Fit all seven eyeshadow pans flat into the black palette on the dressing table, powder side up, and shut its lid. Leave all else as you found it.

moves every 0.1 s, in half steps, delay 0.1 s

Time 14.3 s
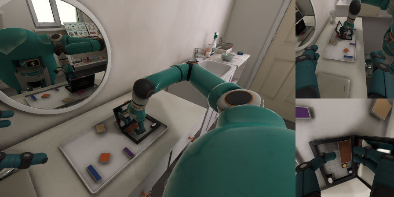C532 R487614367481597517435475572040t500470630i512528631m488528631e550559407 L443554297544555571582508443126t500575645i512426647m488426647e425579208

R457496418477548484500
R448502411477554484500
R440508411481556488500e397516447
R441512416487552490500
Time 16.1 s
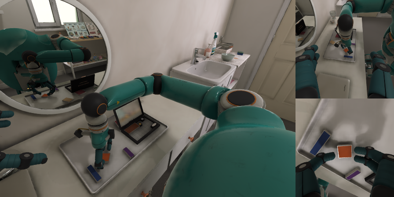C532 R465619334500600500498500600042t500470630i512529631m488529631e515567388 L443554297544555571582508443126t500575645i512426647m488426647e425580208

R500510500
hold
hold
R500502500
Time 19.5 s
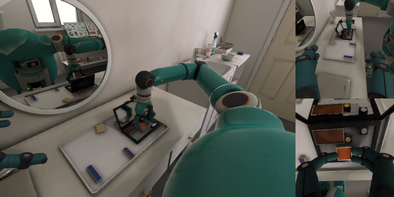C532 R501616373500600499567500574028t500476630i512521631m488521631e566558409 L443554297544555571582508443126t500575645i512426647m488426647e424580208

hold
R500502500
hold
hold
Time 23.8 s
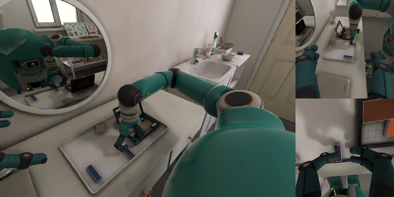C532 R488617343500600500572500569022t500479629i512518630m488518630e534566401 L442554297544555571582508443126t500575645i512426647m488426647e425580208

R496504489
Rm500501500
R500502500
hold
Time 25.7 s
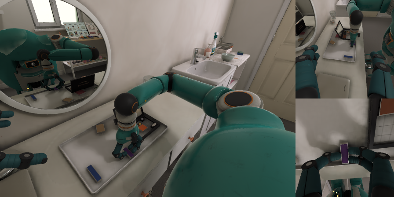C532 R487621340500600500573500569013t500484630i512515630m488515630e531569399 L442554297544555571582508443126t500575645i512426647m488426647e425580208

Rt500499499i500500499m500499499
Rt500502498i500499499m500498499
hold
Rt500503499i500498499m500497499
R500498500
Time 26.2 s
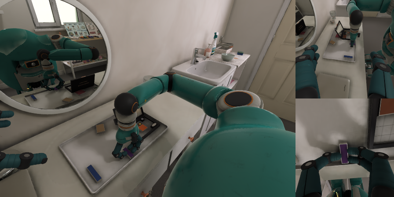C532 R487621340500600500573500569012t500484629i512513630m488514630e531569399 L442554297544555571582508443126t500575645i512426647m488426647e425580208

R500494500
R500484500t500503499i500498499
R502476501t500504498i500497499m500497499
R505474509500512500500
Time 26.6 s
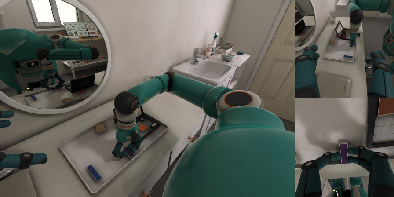C532 R487619340500600500573500569011t500484629i512513630m488513630e531568399 L442554297544555571582508443126t500575645i512426647m488426647e425580208

R512476520500526500500t500505498i500496499m500496499
R521484532500542500500m500496498
R526492541500556500500
R531496552498572499500t500506497i500495498m500495498
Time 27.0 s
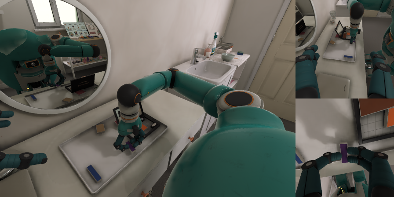C532 R491615345500600500587500550011t500484630i512513630m488513631e538564403 L442554297544554571582508443126t500575645i512426647m488426647e425580208

R536498558498580499500
R536498561500584500500e580478524
R537500559500584500500
R536504558500582500500
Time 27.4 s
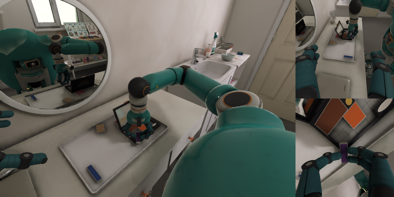C532 R497614355500600500600500501011t500484630i512513631m488513631e550562407 L442554297544554571582508443126t500575645i512426647m488426647e425580208

R535508555501580498500
R530506549501568498500
R523504536500550500500
R514504524500532500500
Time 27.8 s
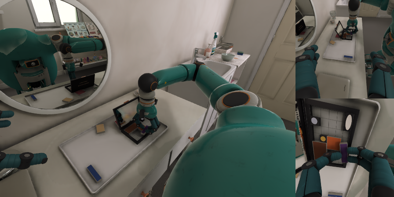C532 R505615367500600500584500446011t500484630i512513631m488513631e566558409 L443554297544554571582508443126t500575645i512426647m488426647e425580208

R509504515500520500500
hold
R500504500
hold
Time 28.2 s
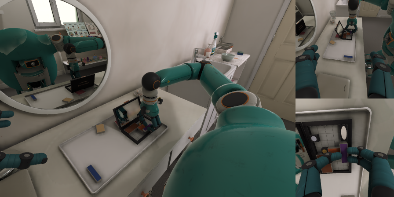C532 R507616371500600500574500432011t500484630i512513631m488513631e571557409 L443554297544555571582508443126t500575645i512426647m488426647e425580208

R500502500
hold
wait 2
R503502500
R504502498500502500500
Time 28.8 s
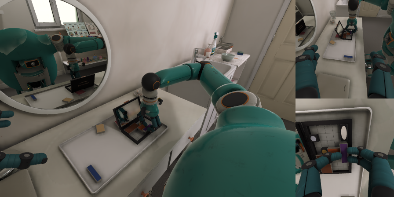C532 R507616371500600500574500433011t500484630i512513631m488513631e571557409 L442554297544555571582508443126t500575645i512426647m488426647e425580208

R504504498
R500506500
R499506502
hold
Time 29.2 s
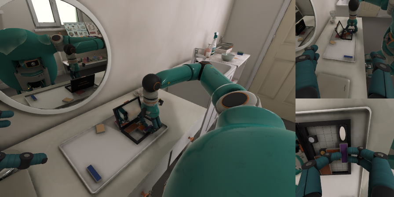C532 R508617371500600500573500432011t500484630i512513631m488513631e571558409 L442554297544555571582508443126t500575645i512426647m488426647e425580208

R499504502
R500506500
R503506500
R503506500
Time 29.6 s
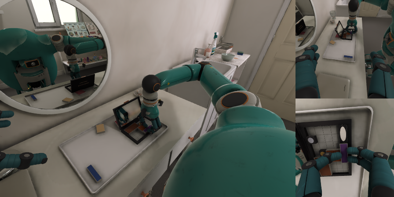C532 R508618371500600500573500432011t500484630i512513631m488513631e571558409 L442554297544555571582508443126t500575645i512426647m488426647e425580208

R502504501
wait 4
Rt500503498i500498499m500498499
Rt500499500i500499500m500499500
Rt500498500i500502500m500502500
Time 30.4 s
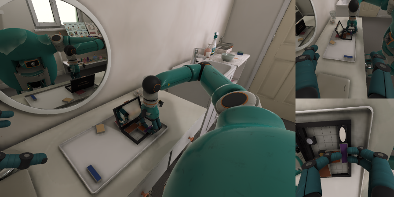C532 R508619371500600500573500432011t500484630i512513631m488513631e571558409 L442554297544555571582508443126t500575645i512426647m488426647e425580208

Rt500497500i500503500m500503500
Rt500499500m500504500
Ri500502500m500502500
R500498500
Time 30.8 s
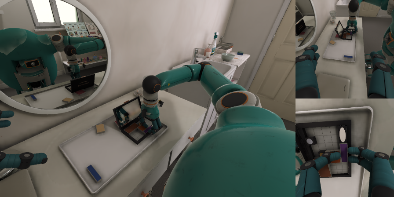C532 R508619371500600500573500432015t500482630i512515631m488515631e572558409 L443554297544555571582508443126t500575645i512426647m488426647e425580208

R500494500
R500488500
R500486500
R500488500
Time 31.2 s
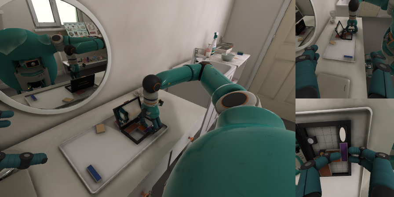C532 R508617371500600500573500432016t500483630i512516631m488516631e572558409 L442554297544555571582508443126t500575645i512426647m488426647e425580208

hold
hold
hold
R489496491500488500500t500492500i500508500m500508500
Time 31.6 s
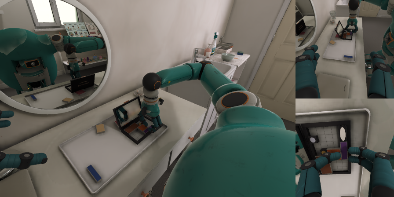C532 R508616371500600500573500432016t500483630i512516631m488516631e572557409 L442554297544555571582508443126t500575645i512426647m488426647e425580208

R474490482500474500500t500487501i500513500m500513500
R451488472500464500500e430510496
R432488467500458497500
R411488464500456497500
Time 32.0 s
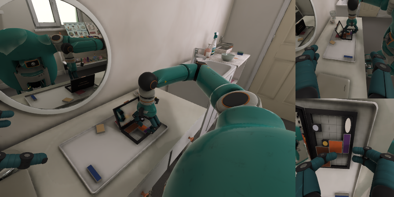C532 R500614366500600500586500448039t500471631i512527631m488527631e558560409 L443554297544555571582508443126t500575645i512426647m488426647e425580208

R400490465500460500500
R392496469500464500500t500500499
R392500476500468500500
R390504485500470500500
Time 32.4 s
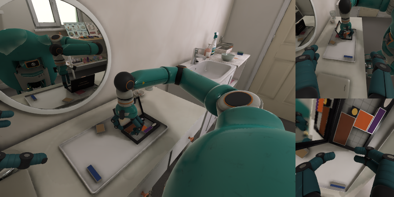C532 R481613361502600500596498472042t500470630i512529631m488529631e540563404 L443554297544555571582508443126t500575645i512426647m488426647e425580208

R392508499501466498500
R397512521500454497500
R411516540500446497500
R442516551498446499500
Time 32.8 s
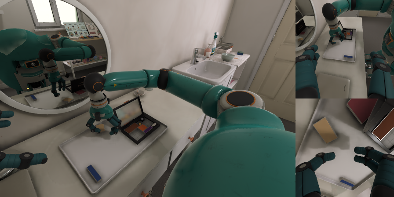C532 R458614361504600501600496500042t500470630i512529631m488529631e521564394 L442554297544555571582508443126t500575645i512426647m488426647e425580208

R474514553500452500500
R494508541500466500500
R502504524500480500500
R501504511
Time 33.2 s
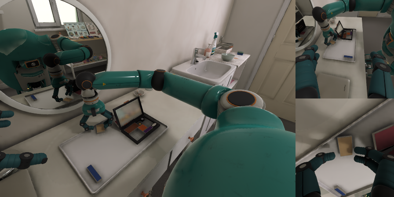C532 R451617371506600502594494533042t500470630i512529631m488529631e518563391 L443554297544555571582508443126t500575645i512426647m488426647e425580208

hold
hold
R500502500
hold
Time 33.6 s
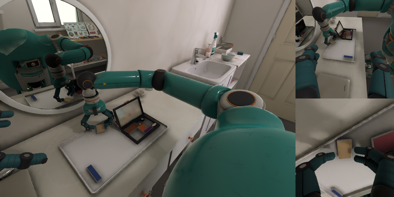C532 R451618372506600502593494537042t500470630i512529631m488529631e518564392 L442554297544555571582508443126t500575645i512426647m488426647e425580208

hold
hold
R500508503
R501514506500502500500
R499516504
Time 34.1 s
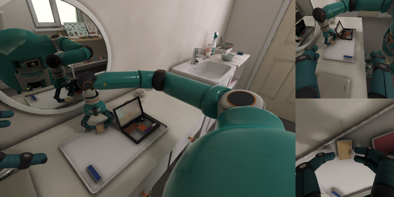C532 R451619373506600502593494536042t500470630i512529631m488529631e519564392 L442554297544555571582508443126t500575645i512426647m488426647e425580208

R499512502
R500508500
R500506500
hold
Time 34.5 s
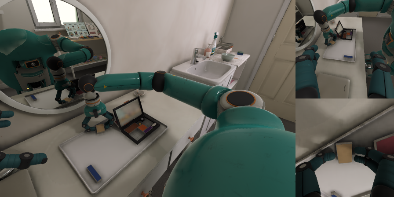C532 R451621373506600502593494536042t500470630i512529631m488529631e519565392 L442554297544555571582508443126t500575645i512426647m488426647e425580208

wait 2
Rt500509500i500491500m500491500
Rt500502499i500499499m500498499
Rt500504499i500497499m500497499
Rt500502500i500495500m500495500
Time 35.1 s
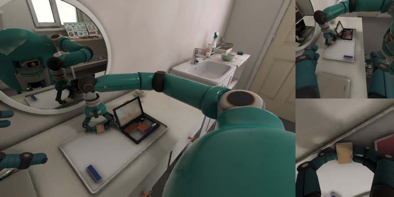C532 R451622373506600502593494536033t500474630i512524631m488524631e519566392 L442554297544555571582508443126t500575645i512426647m488426647e425580208

Ri500495500m500495500
Rt500503500i500495500m500498500
Rt500500499i500500499
Rt500502498i500499499m500498499
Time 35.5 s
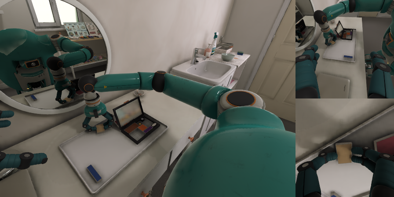C532 R451621373506600502593494536030t500475630i512522631m488522631e519565392 L443554297544555571582508443126t500575645i512426647m488426647e425580208

hold
R500500500t500503499i500497499m500497499
R500498500
R500496500
R500492500t500504499m500496499
R500488500i500496499
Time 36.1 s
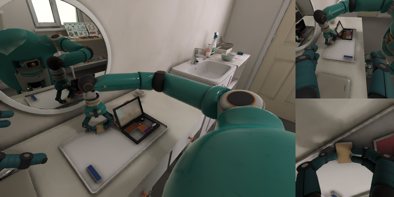C532 R451621373506600502593494536029t500476629i512522630m488522630e519565392 L442554297544555571582508443126t500575645i512426647m488426647e425580208

R500484500t500505498
R500480500i500495499m500495498
R502478491500504500500
R501478476502510501500
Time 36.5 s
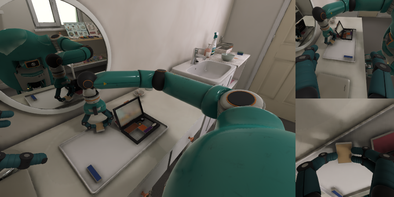C532 R451617372506600502594494535029t500476629i512521631m488521631e519563392 L442554297544555571582508443126t500575645i512426647m488426647e425580208

R510478457500516503500
R527476440500518503500
R554478443502514504500
R586480461502502504500
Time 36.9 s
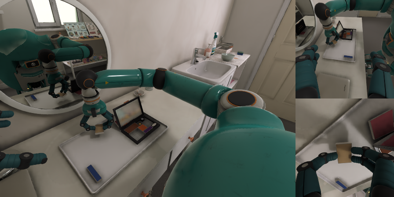C532 R455612362504600502597496525029t500476629i512521631m488521631e519562392 L442554297544555571582508443126t500575645i512426647m488426647e425580208

R607486489500488503500e576490549
R615492516500476503500
R611500536502466501500
R606506549504462498500
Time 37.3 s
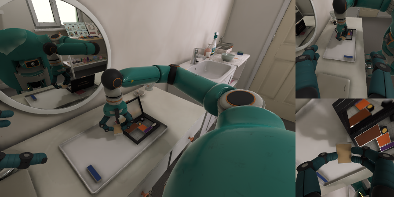C532 R480609362500600504592499539028t500476629i512521631m488521631e539560404 L443554297544554571582508443126t500575645i512426647m488426647e425580208

R600510560504460498500
R592516567504458498500
R578518566505460496500
R557518557505466496500
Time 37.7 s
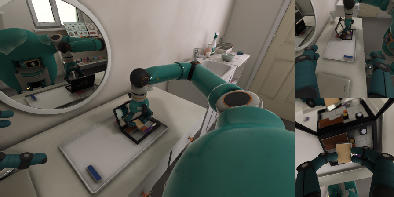C532 R500612376499600507577496564029t500476629i512521631m488521631e564557409 L443554297544554571582508443126t500575645i512426647m488426647e425580208

R535516543504476498500e556480500
R519510528503486500500
R509506515
R504504505501498498500
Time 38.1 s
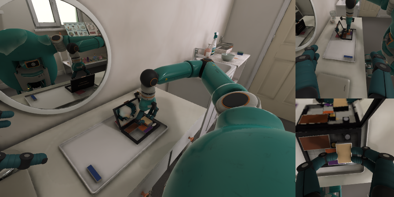C532 R505615382499600509568494573029t500476629i512521631m488521631e573554409 L443554297544555571582508443126t500575645i512426647m488426647e425580208

R502504501
R500502500500500500500
hold
hold
hold
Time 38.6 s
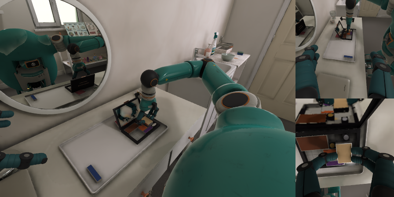C532 R506615383499600510568494573029t500476629i512521631m488521631e573554409 L442554297544555571582508443126t500575645i512426647m488426647e425580208

hold
R500502500498500503500
R499504502495500506500
R499506502
R500506500
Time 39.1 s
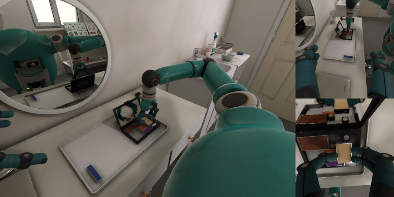C532 R505616383496600508568497573029t500476629i512521631m488521631e575554409 L443554297544555571582508443126t500575645i512426647m488426647e425580208

R501506498
R501504498498500499500
R501504498495500496500
R500504500492500494500
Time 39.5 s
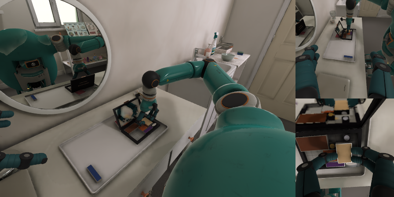C532 R506617382497600506568497574029t500476629i512521631m488521631e575555409 L443554297544555571582508443126t500575645i512426647m488426647e425580208

R497506500493500492500
R496508499495500494500
hold
hold
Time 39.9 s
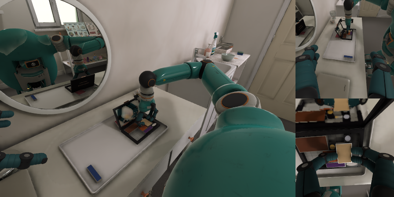C532 R505618382502600502568497574029t500476629i512521631m488521631e573556409 L442554297544555571582508443126t500575645i512426647m488426647e425580208

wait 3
R500502500t500503499i500497499m500498499
Rt500499500i500499500m500499500
Rt500498500i500502500m500502500
Rt500497500i500503500m500503500
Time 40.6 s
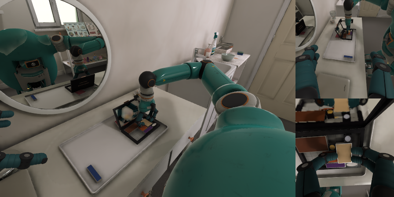C532 R505619382501600502568498574029t500475629i512521631m488521631e573556409 L443554297544555571582508443126t500575645i512426647m488426647e425580208

Rt500498500i500504500
Rm500502500
Rt500501500i500501500
hold
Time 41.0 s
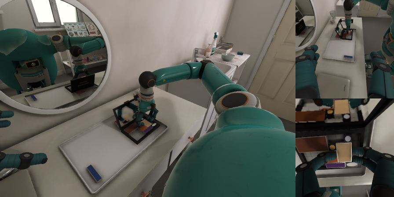C532 R505619382501600502568497574034t500473629i512525631m488524631e573556409 L442554297544555571582508443126t500575645i512426647m488426647e425580208

R500496500
R500492500
R500488500
R501488498
R501490498
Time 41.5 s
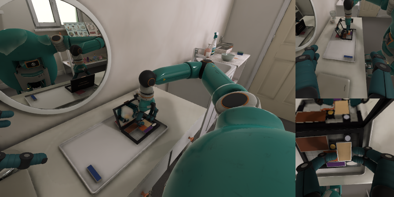C532 R505617382501600502568498574033t500474629i512525631m488525631e573555409 L442554297544555571582508443126t500575645i512426647m488426647e425580208

R500494500
R499496502
hold
R500500500
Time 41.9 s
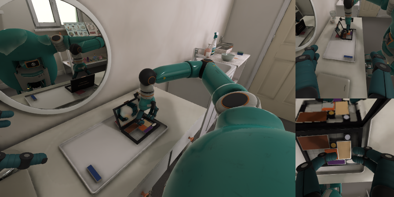C532 R505616382501600502568498574033t500474629i512525631m488525631e573555409 L442554297544555571582508443126t500575645i512426647m488426647e425580208

hold
hold
R489498484t500505500i500495500m500495500
R477498467
R462496448i500495500m500495500
